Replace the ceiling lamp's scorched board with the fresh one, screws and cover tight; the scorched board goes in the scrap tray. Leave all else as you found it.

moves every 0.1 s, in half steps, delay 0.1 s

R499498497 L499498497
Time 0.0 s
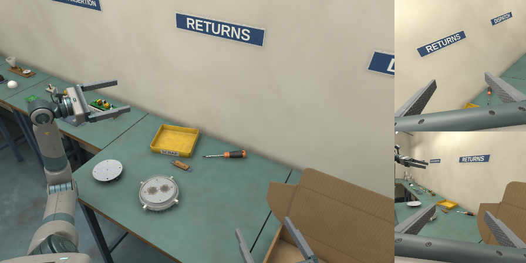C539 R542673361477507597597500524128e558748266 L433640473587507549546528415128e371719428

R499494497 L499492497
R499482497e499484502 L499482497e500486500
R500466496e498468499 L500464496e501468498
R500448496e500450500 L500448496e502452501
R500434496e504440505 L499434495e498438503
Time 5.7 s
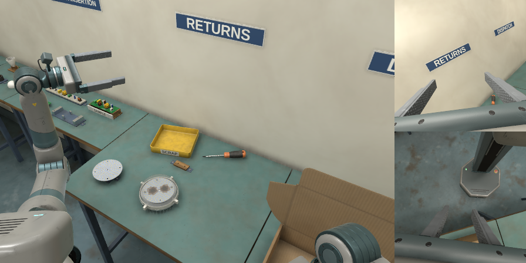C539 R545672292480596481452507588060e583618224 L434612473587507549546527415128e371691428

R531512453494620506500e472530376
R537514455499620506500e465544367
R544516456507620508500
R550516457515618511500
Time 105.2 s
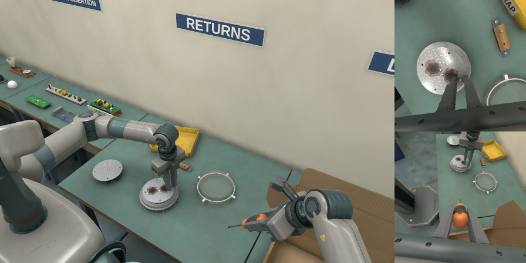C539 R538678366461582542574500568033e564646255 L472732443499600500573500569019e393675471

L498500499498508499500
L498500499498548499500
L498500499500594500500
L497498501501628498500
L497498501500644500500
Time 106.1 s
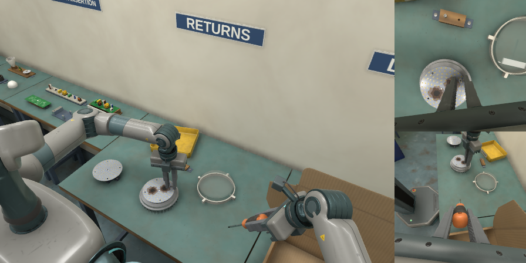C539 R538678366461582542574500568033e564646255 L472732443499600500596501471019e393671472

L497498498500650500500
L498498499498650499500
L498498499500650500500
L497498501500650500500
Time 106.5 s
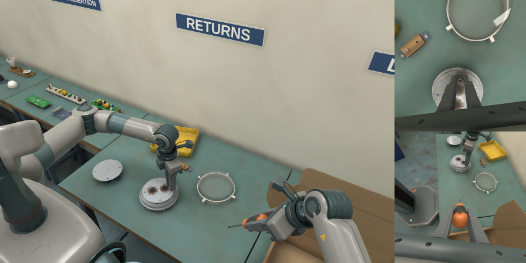C539 R538678366461582542574500568033e564646255 L472732443500600500540500408019e393667472

L498498499500650500500e502474504
L497498498498650499500
L498498499498650499500
L497498501500650500500
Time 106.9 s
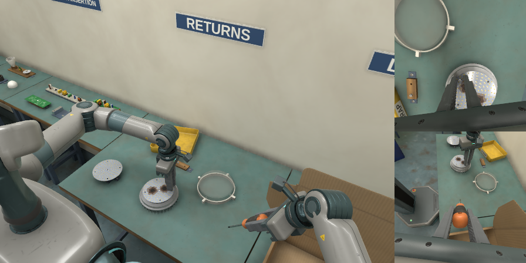C539 R538678366461582542574500568033e564646255 L472732443500600500457500410019e393664473

L497498501500650500500
L497498501500650500500
L498498499500650500500
L498498499500650500500
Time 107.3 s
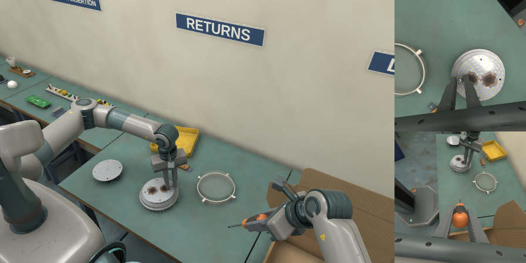C539 R538678366461582542574500568033e564646255 L472732443500600500403500474019e393661473

L497498498500650500500
L497498498500650500500
L497498498500650500500
L498498499500650500500
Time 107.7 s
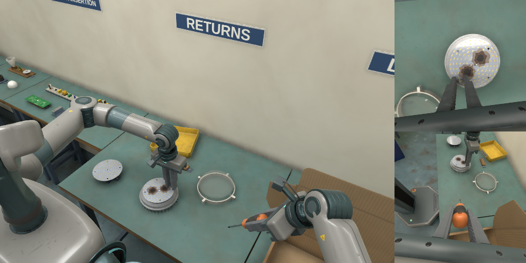C539 R538678366461582542574500568033e564646255 L472732443500600500417500556019e393659474

L498498499500650500500
L497498501500642500500e504484500
L497498501500604500500
L497498501500558500481
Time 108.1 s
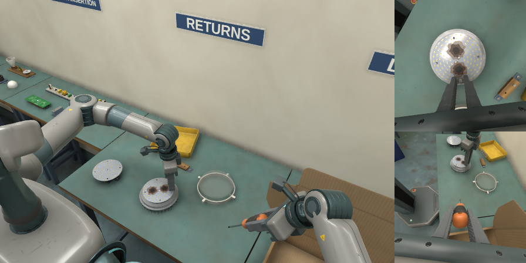C539 R538678366461582542574500568032e564646255 L472732443500600500488500599019e393657474

L498498499
hold
hold
L498498499500494500500
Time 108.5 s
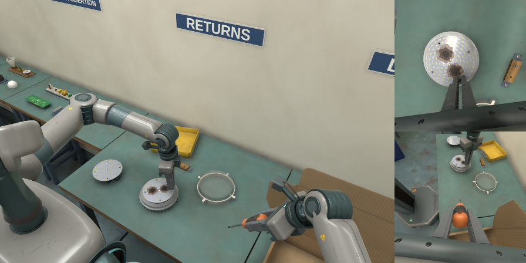C539 R538678366461582542574500568032e564646255 L472732443500600500513500599008e393656474

L498498499500472500500
L498498499500444500500
L498498499500408500500
L498498499500380500500
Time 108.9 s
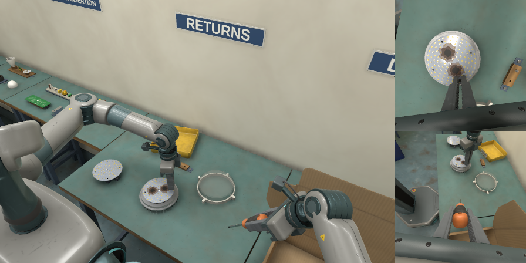C539 R538678366461582542574500568032e564646255 L472732443500600500500500600008e393656474

L498498499501362498500
L498498499501356498500
L498498499501352498500
L498498499500352500500
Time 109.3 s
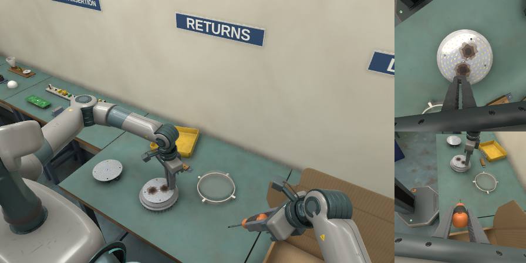C539 R538678366461582542574500568032e564646255 L472732443500600500434500575008e393658474

L498498499498350499500
L498498499498352499500e498510499
L497498501501350498500
L496498500501352498500
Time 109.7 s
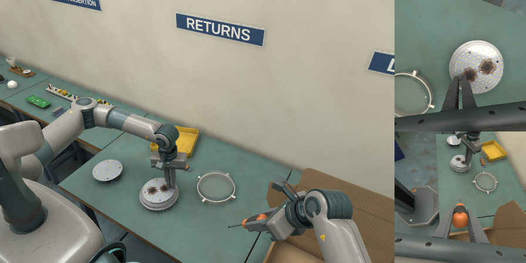C539 R538678366461582542574500568032e564646255 L472732443500600500400500499008e393661473

L496498500501350498500
L496498500500352500500
L496498500500350500500
L497498498500352500500
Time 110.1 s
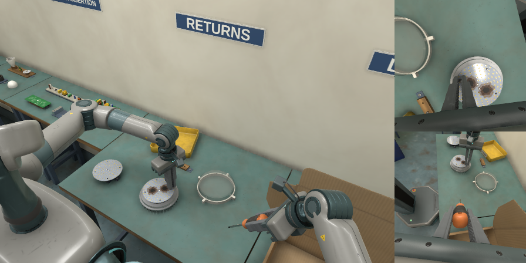C539 R538678366461582542574500568032e564646255 L473732443500600500435500424008e393663473

L497498498500350500500
L497498498500352500500
L497498498500352500500
L497498498500352500500e502516497
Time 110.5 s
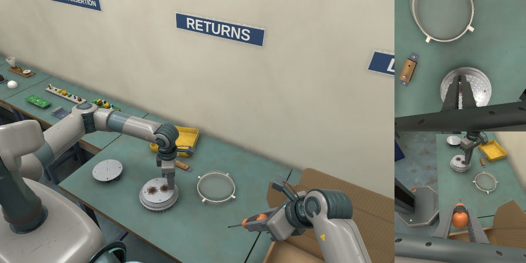C539 R538678366461582542574500568032e564646255 L473732443500600500515500401008e393666473

L497498498500350500500
L497498498500350500500
L497498498500350500500
L497498498500352500500
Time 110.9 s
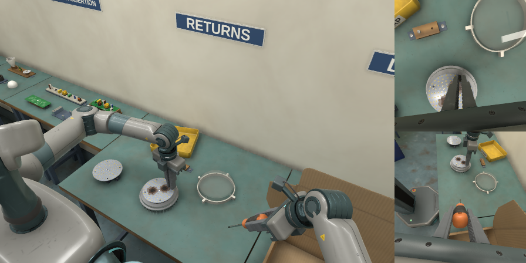C539 R538678366461582542574500568032e564645255 L472732443500600500584500446008e392669472

L497498498500352500500
L497498498500354500500
L497498498500372500500e503520495
L497498498500398500500
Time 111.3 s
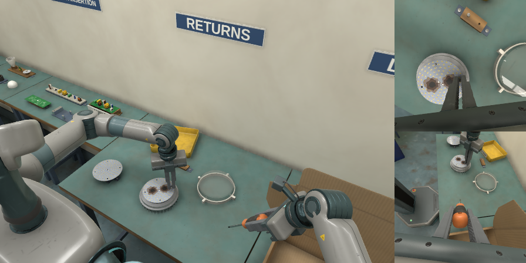C539 R538678366461582542574500568032e564646255 L472732443500600500596500528008e393673471

L497498498500436500500
L497498498500466500500
hold
hold
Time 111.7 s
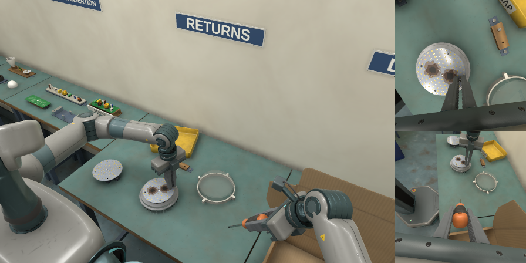C539 R538678366461582542574500568032e564646255 L472732443500600500574500568008e393675471

hold
hold
L497498498500502500511
hold
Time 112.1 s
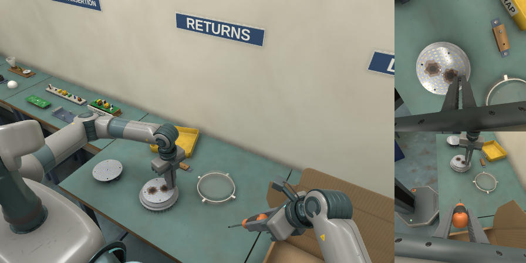C539 R538678366461582542574500568032e564646255 L472732443500600500572500569008e393675471

L498498499
hold
L500498500498526499500
L498498499498572499500
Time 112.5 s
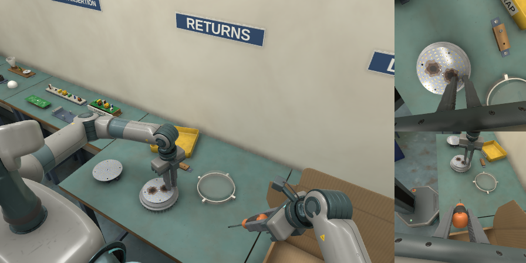C539 R538678366461582542574500568032e564646255 L472732443500600500573500569019e393675471

L497498501500614500500
L496498500500638500500
L496500500500646500500
L498498499500648500500
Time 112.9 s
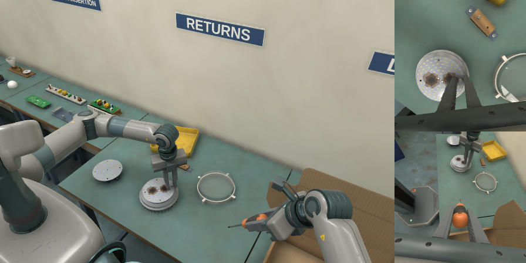C539 R538678366461582542574500568032e564646255 L472732443500600500597500523019e393673471

L498498499500650500500e501474505
L498498499500650500500
L497498501500650500500
L496498500498650499500
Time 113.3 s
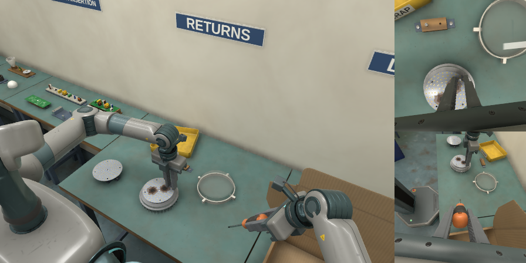C539 R538678366461582542574500568032e564646255 L472732443499600500581501442019e393669472

L497498501498650499500
L498498499500650500500
L498498499500650500500
L498498499500650500500
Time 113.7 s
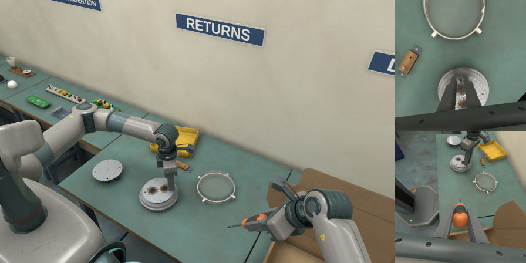C539 R538678366461582542574500568032e564646255 L472732443500600500509500400019e393666473

L498498499500650500500
L498498499498650499500e501478503
L497498498498650499500
L496498500500650500500
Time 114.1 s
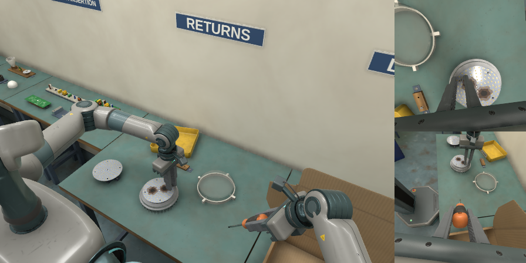C539 R538678366461582542574500568032e564646255 L472732443500600500430500428019e393663473

L497498501500650500500
L498498499500650500500
L498498499500650500500
L498498499500650500500
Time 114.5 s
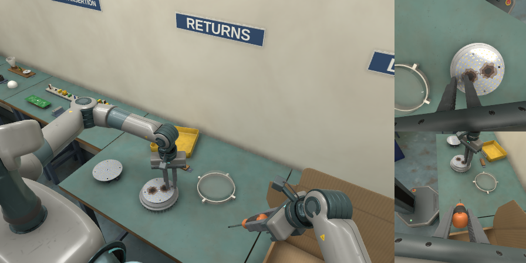C539 R538678366461582542574500568032e564645255 L472732443500600500400500495019e393660474

L497498498500650500500
L498498499500650500500
L498498499500650500500
L497498501500650500500
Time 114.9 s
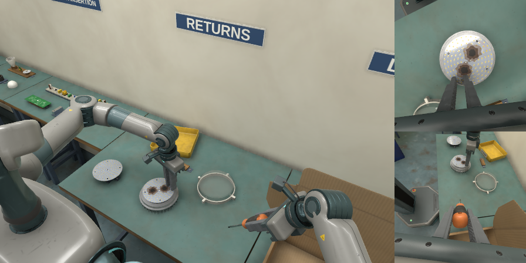C539 R538678366461582542574500568032e564645255 L472732443500600500431500573019e393658474

L497498501500626500500
L496498500500580500500
L497498498500536500481
hold
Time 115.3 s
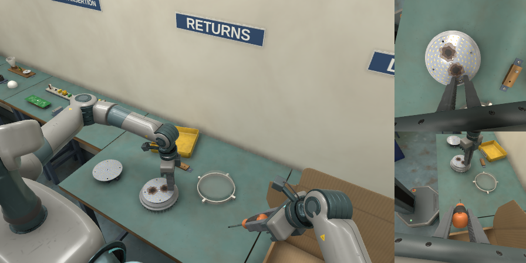C539 R538678366461582542574500568032e564645255 L472732443500600500508500600019e393657474

L498498499
hold
L498498499501486498500
L498498499501462498500
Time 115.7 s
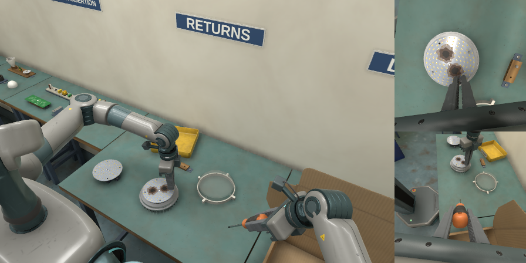C539 R538678366461582542574500568032e564645255 L472732443500600500513500599007e393657474

L498498499500426500500e503502499
L498498499500392500500
L498498499500370500500
L498498499500358500500
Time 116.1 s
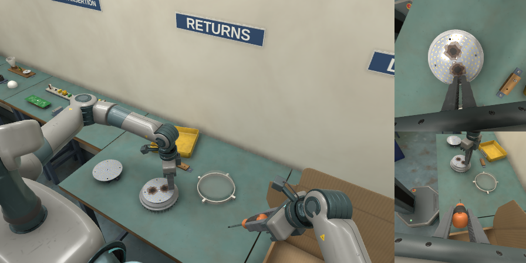C539 R538678366461582542574500568032e564646255 L472732443500600500478500598007e393657474

L498498499501354498500
L497498501501352498500
L497498501501350498500e498512499
L497498501498350499500
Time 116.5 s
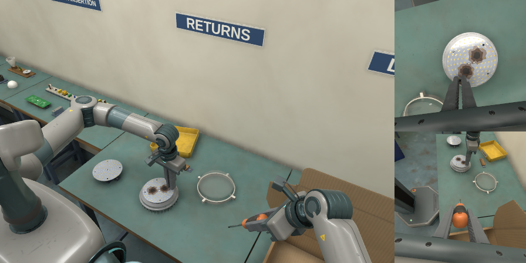C539 R538678366461582542574500568032e564646255 L472732443500600500414499551007e393659474

L497498501500350500500
L497498501500352500500
L497498501501352498500
L497498501501350498500
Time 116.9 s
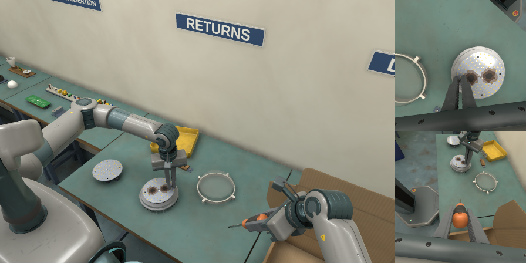C539 R538678365461582542574500568032e564645255 L472732443500600500405499468007e393661473

L496498500500350500500e501512498
L496498500500350500500
L496498500500352500500
L496498500500352500500
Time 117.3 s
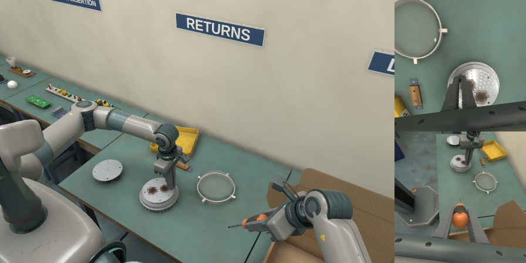C539 R538678366461582542574500568032e564646255 L473732443500600500462500407007e393664473

L496498500500352500500
L496498500500350500500
L497498498500350500500
L497498498500350500500
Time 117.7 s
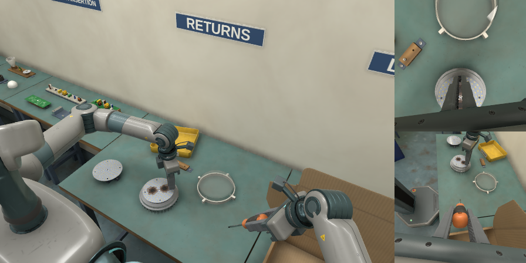C539 R538678366461582542574500568032e564646255 L473732443500600500535500406008e392667473

L497498498499352502500
L497498498499352502500e505518496
L497500498500352500500
L497498498500352500500
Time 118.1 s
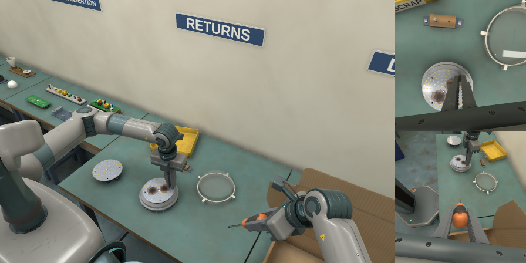C539 R538678366461582542574500568032e564646255 L472732443500600500597500475008e392671472

L497496498500362500500
L497494498500382500500
L498492499500416500500
L498494499500452500500
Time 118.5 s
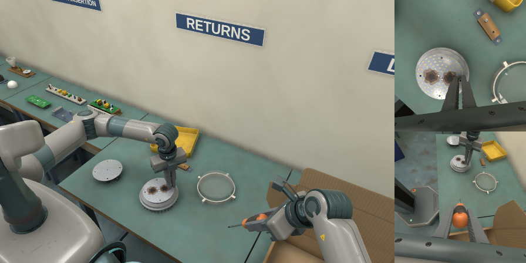C539 R538678366461582542574500568032e564646255 L472731443500600500586500552008e392674471

hold
hold
hold
hold
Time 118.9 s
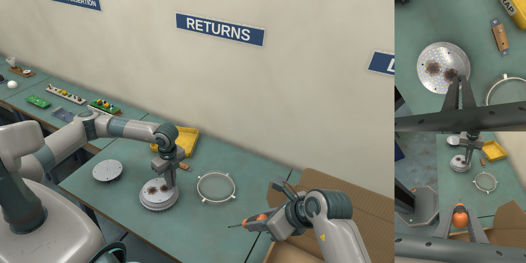C539 R538678366461582542574500568032e564646255 L472731443500600500573500568008e393675471

L497474501500504500500
L499456506500512500500e505462507
L505456524500544500500e500418516
L509474544500580500500e497408517
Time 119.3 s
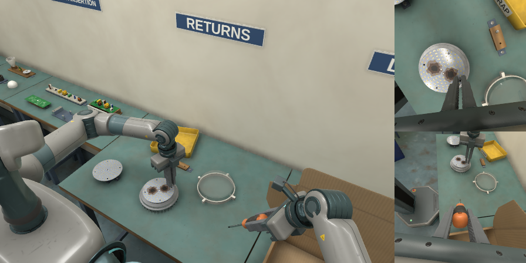C539 R538678366461582542574500568032e564646255 L473727444500600500576500565008e393673471

L511490562500606500500e493430512
L512498567498618499500e494464506
L513500570499622497500e496482502
L513502570501624498500e499486502
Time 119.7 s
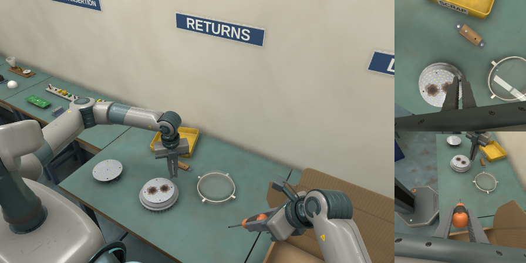C539 R538678366461582542574500568032e564645255 L475725453499600499599501513008e392660474

L514502568501624498500
L514502568501624498500
L516500569501624498500
L516500569501626498500
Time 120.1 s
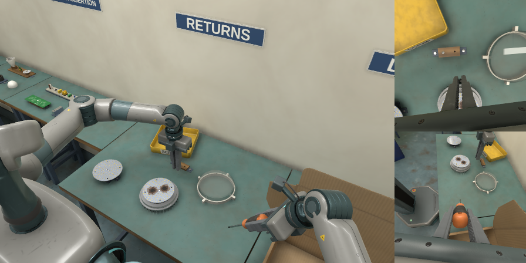C539 R538678366461582542574500568032e564646255 L478726465500600499584500445008e393658474

L514502568501624498500
L512514567501620498500
L510528559503608499500
L506544542503576499500
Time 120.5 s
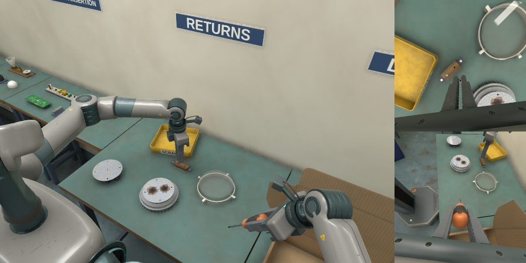C539 R538678366461582542574500568032e564646255 L480727476500600499529499404008e395657473

L503548523503544499500
L500536509
L499518502500508500500
hold
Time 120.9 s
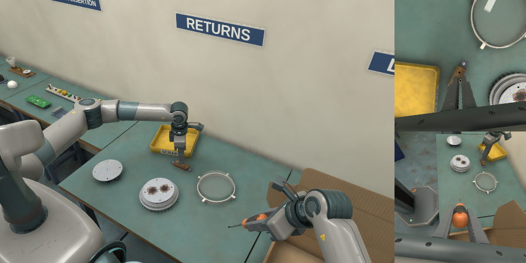C539 R538678366461582542574500568032e564646255 L481734480500600500502500400008e397661473

hold
hold
L498500499
L507506499
L516516500501500498500
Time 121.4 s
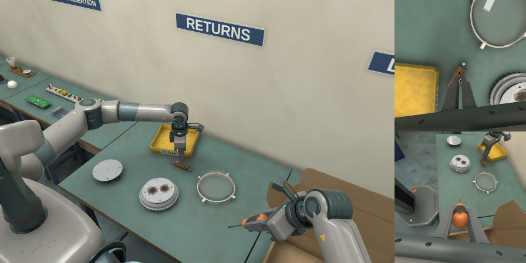C539 R538678366461582542574500568032e564646255 L481735480499600500502500400008e397661472

L516520500
L512520500
L504516500
L498514499
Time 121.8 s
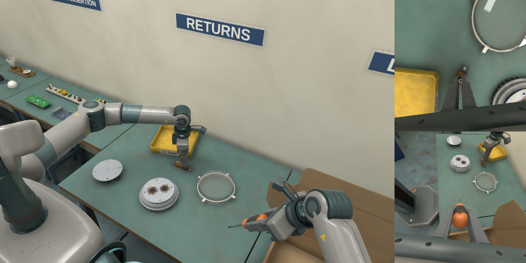C539 R538678366461582542574500568032e564646255 L484738481500600500502500400008e399663471

L497510498
hold
hold
hold
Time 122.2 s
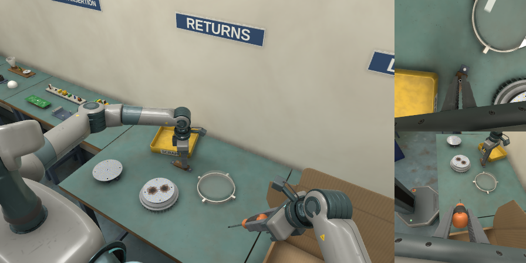C539 R538678366461582542574500568032e564646255 L484740481500600500502500400008e400664471

hold
L498498499500500500511
hold
hold
hold
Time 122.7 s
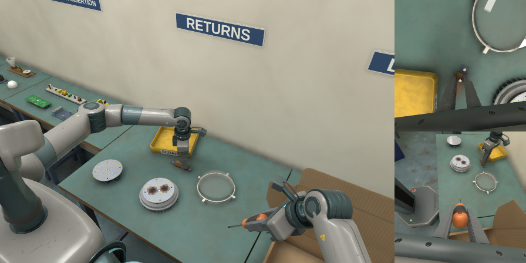C539 R538678366461582542574500568032e564646255 L484740480500600500501500400019e400664471

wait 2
L497472501
L497442498500498500500
L491404488500490500500
L481388469500478500500
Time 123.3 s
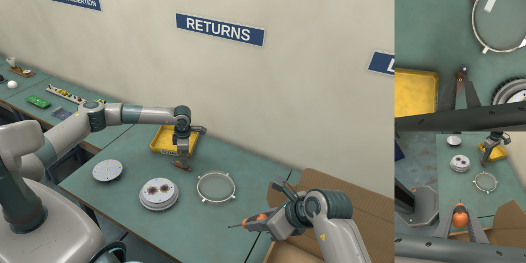C539 R538678366461582542574500568032e564646255 L484737481500600500502500400019e400662471

L463408435500452500500
L444440404498428499540
L431472383498412499540
L425488372498404499540e450502511
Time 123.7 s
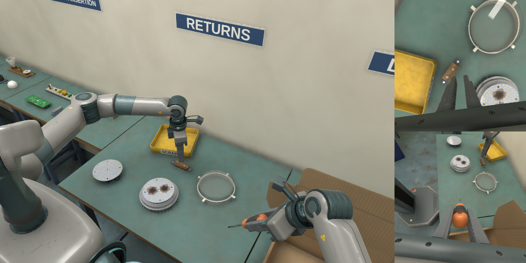C539 R538678365461582542574500568032e564646255 L480722472500600501524501403024e394655474

L424498367497400501540e461502508
L424500367497400501540e472504505
L426500368497400501534e483510502
L429500374497406501500
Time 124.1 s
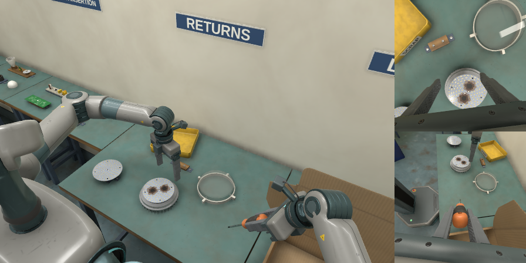C539 R538678366461582542574500568032e564646255 L468720451501600501572500430104e386655475

L441506397497424501500
L456512427497444501500
L474510457497468501500
L487506479
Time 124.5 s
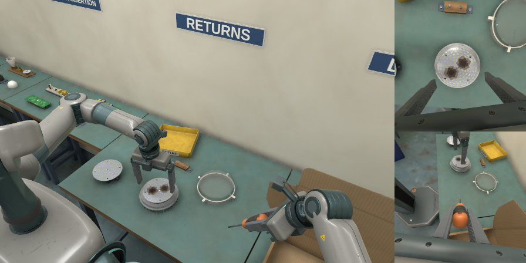C539 R538678365461582542574500568032e564646255 L458721433501600501595499470127e384657476

hold
L498500496499498502500
hold
hold
